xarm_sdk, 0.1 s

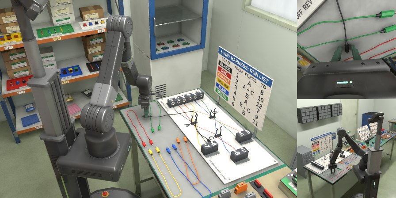R 189 392 27, 0 0 -100, 11 -99 0, 32. Base. Camera 517 -916 1054, -19 80 -56, 98 21 -4
arm.set_servo_cartesian([188.7, 392.2, 27.0, -180.0, -0.2, 6.5])
arm.set_gripper_position(246)
base.move(0.0, 0.0, 0.0)

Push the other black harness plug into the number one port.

arm.set_servo_cartesian([188.2, 391.6, 17.3, -179.9, -0.2, 6.5])
base.move(0.0, -0.1, 0.0)
